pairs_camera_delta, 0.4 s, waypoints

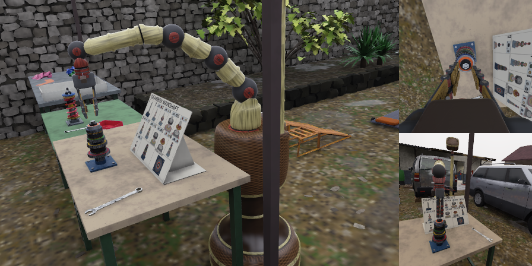R -500 -95 1517, 8 93 35, 92 -21 33, 34. Base. Camera 670, -7 -93 -35

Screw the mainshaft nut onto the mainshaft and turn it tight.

position x=-4 y=-62 z=-24 rotation rx=+0.0 ry=+0.0 rz=-0.1 | base forward=+0 left=+0 turn_left=+0.0
